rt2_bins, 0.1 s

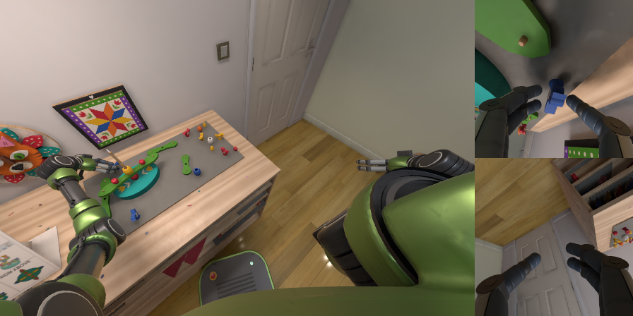R 316 -596 210, 62 16 -76, -1 98 20, 35, tips 0 -27 146, 12 25 147, -12 26 147. L 711 481 43, 31 -47 -83, 77 64 -7, 33, tips 0 26 146, 12 -25 147, -12 -24 146. Base. Camera 105 -19 718, 58 -16 -80, -26 -97 0

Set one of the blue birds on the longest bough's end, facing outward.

0 128 128 128 128 128 128 184 128 128 128 128 128 128 128 128 128 128 128 127 128 128 128 208 128 128 128 128 128 128 128 128 128 128 128 128
